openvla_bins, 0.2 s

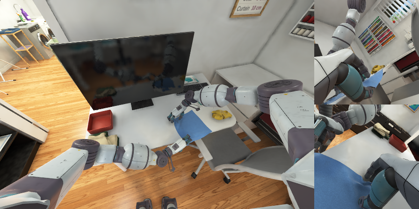R 166 134 927, 0 67 75, -94 26 -23, 57, tips 21 20 153, 30 97 154, 6 97 154. L 235 289 813, 66 2 75, -46 79 39, 27, tips 21 -33 153, 30 -82 154, 6 -80 154. Base. Head -5 48. Camera 1073, 0 -67 -74

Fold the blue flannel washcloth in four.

128 128 128 128 128 128 121 128 127 128 128 128 128 128 128 128 128 128 128 128 128 128 45 128 125 128 128 130 128 128 130 128 128 128 128 128 128
